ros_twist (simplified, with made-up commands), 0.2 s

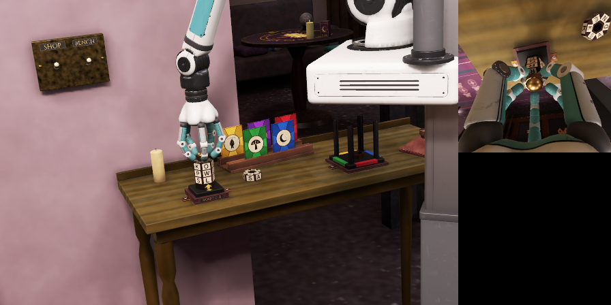R 568 -92 124, 0 0 -100, -93 36 0, 43, tips 0 -30 146, 29 -9 147, 18 24 147, -17 24 146, -28 -9 147. Base. Camera -208 1381 632, 41 -86 -29, -91 -40 -9

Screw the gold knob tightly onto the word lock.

twist: {linear: {x: 0.000, y: 0.000, z: 0.000}, angular: {x: 0.00, y: 0.00, z: 0.00}}
gripper: {position: 0.043}
thumb: {thumb_x: 0.000, thumb_y: 0.000, thumb_z: 0.000}
index: {index_x: -0.005, index_y: 0.000, index_z: 0.000}
middle: {middle_x: -0.005, middle_y: -0.005, middle_z: 0.000}
ring: {ring_x: 0.000, ring_y: 0.000, ring_z: 0.000}
little: {little_x: 0.009, little_y: 0.002, little_z: -0.001}
cmd_vel: {linear: {x: 0.000, y: 0.000}, angular: {z: 0.00}}
